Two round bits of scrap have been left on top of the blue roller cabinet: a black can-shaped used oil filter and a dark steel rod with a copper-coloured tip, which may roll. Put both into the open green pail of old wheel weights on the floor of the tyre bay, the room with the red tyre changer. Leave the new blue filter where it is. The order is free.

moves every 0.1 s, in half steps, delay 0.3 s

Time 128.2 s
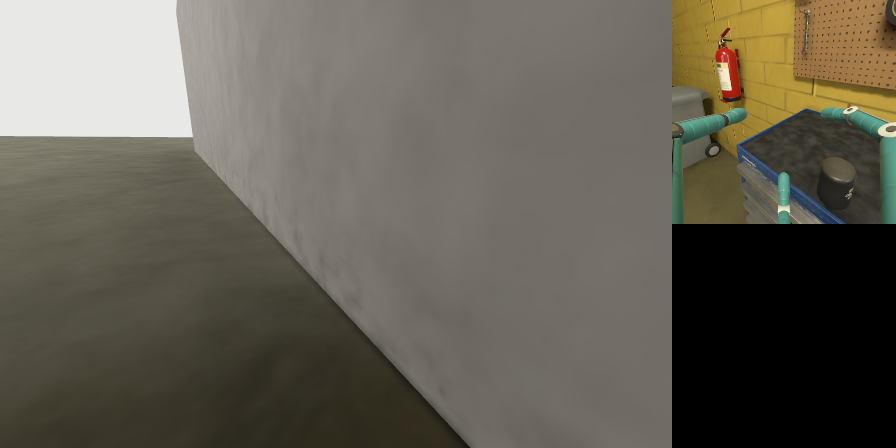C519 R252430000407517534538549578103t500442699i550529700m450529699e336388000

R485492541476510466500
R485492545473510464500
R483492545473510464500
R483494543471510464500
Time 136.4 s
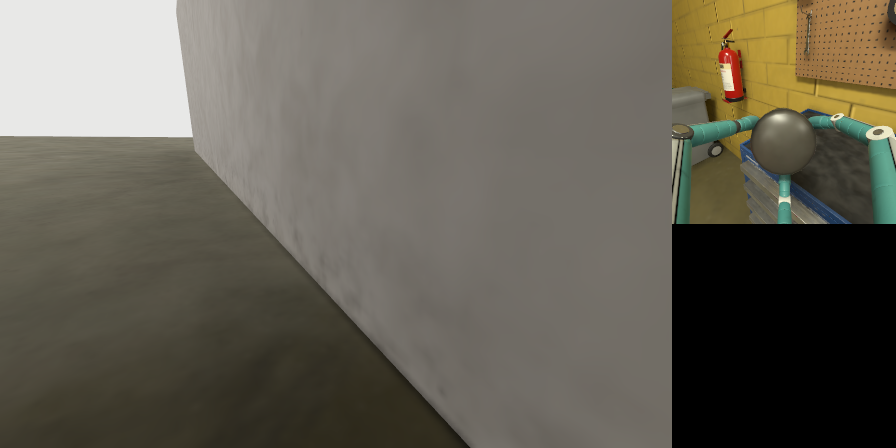C519 R252430000407517533537550579068t500460698i533520699m464522699e337385000

B496492494
B493486490
B490481486
B488476482
B486472479
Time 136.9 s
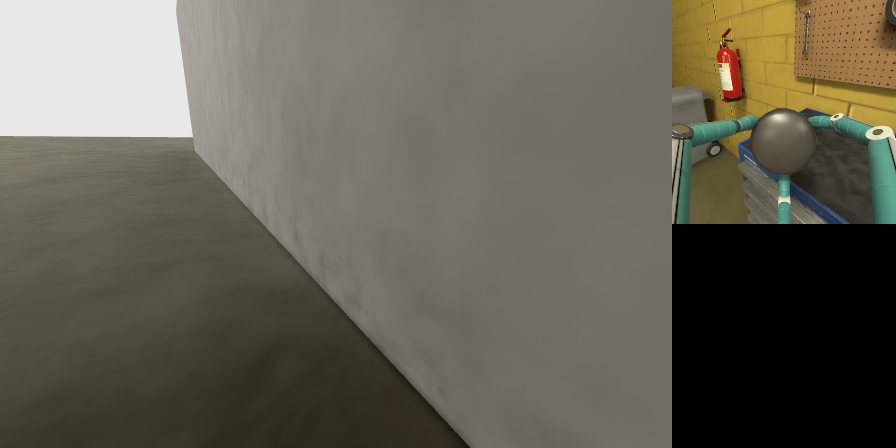C519 R254430000407517534538549578068t500460698i533520699m463521699e341385000

B483468476
Ri467476488 B480464473
B478460470
B476456467
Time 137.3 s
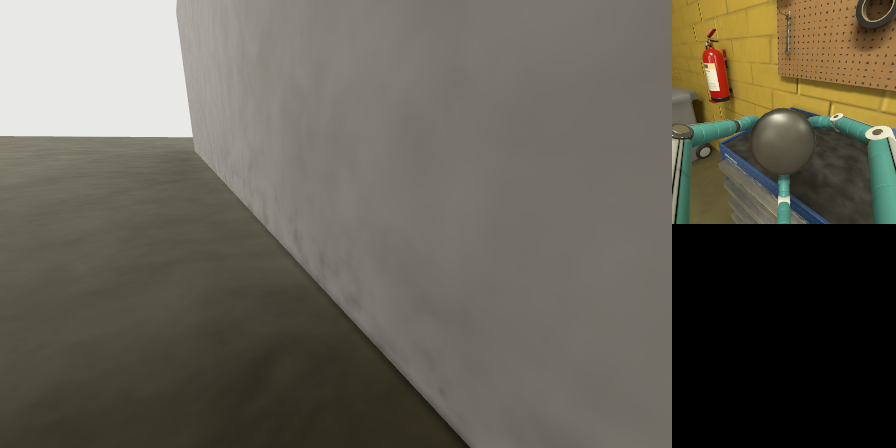C519 R265430000409517539542549576068t500460698i533520699m463521699e356385000

B474453464
B472450461
B470446459
B469443457
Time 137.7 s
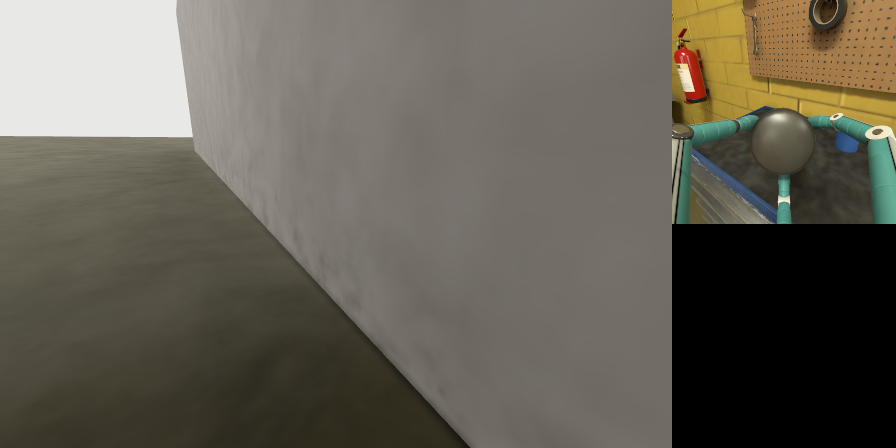C519 R285430000413517547549549572068t500460698i533520699m463521699e382385000

B467441455
B466439453
B464437451
B463435450
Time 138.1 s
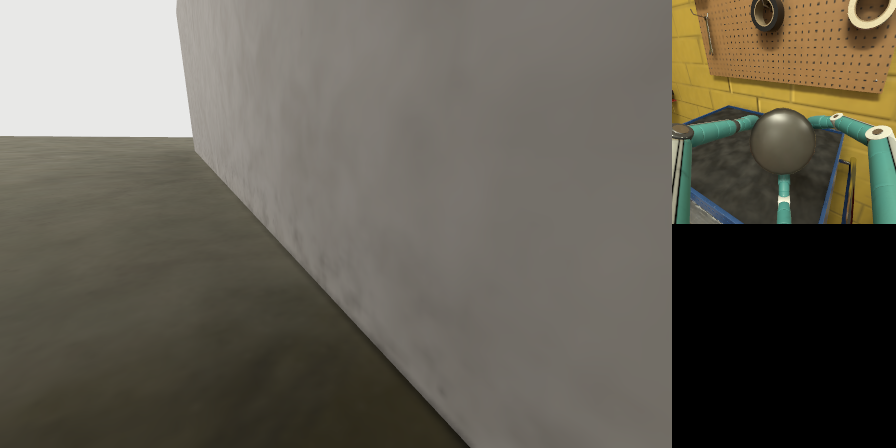C519 R311430000419517555556550567068t500460698i533519699m463521699e409385000

B462433449
B462432449
B462432448
B462432447
